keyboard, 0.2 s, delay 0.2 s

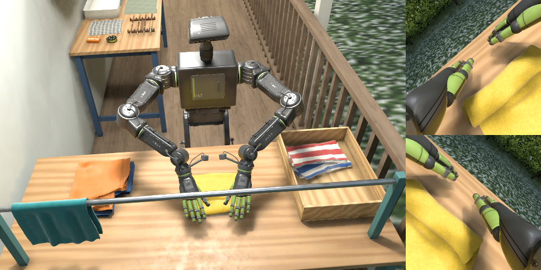R -64 1262 983, 11 99 1, 27 -2 -96, 29, tips 55 104 75, 27 143 97, 4 153 102, -18 145 97, -40 123 85. L 101 1262 994, -12 99 1, 16 1 99, 30, tips 55 -104 74, 27 -144 96, 4 -153 102, -17 -145 98, -40 -122 85. Base. Camera 2119, -2 66 75, 100 3 0

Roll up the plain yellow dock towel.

R> d1 r3 s6 i2 L> r3 s6 i1 x1
